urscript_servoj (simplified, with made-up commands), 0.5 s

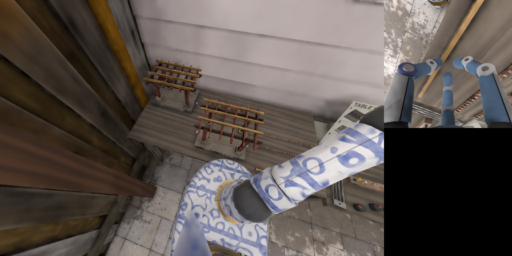R joints 42 43 -14 119 27 21 -78, 285 -318 59, -1 0 -100, 100 0 -1, 22, tips 0 -19 147, 16 10 147, -17 9 146. Torso joints 578. Base. Camera 3 170 825, 47 14 -87, 29 -96 0
servoj([0.7414, 0.7457, -0.2463, 2.0829, 0.4678, 0.3700, -1.3678])
rq_move(215)
set_thumb([0.000, -0.019, 0.147])
set_index([0.016, 0.010, 0.147])
set_middle([-0.017, 0.009, 0.146])
set_torso([0.578])
set_base([0.000, 0.000, 0.0000])

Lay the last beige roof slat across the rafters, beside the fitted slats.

servoj([0.7629, 0.7794, -0.2196, 2.0788, 0.4832, 0.3332, -1.3740])
rq_move(206)
set_thumb([0.000, -0.023, 0.147])
set_index([0.020, 0.012, 0.147])
set_middle([-0.020, 0.011, 0.147])
